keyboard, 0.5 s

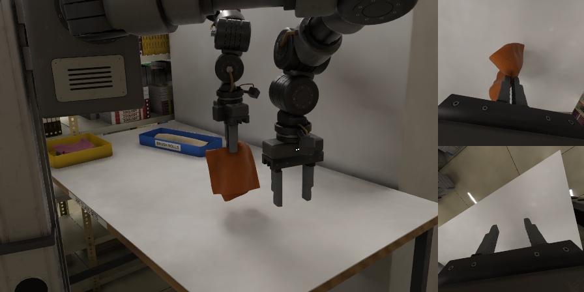R 133 353 797, 0 100 1, -93 1 -36, 55. L 21 333 1085, 0 100 0, 45 0 -89, 6. Base. Camera 514, -1 29 96, 100 4 0

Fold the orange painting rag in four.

L> a35 r2 w65 q2
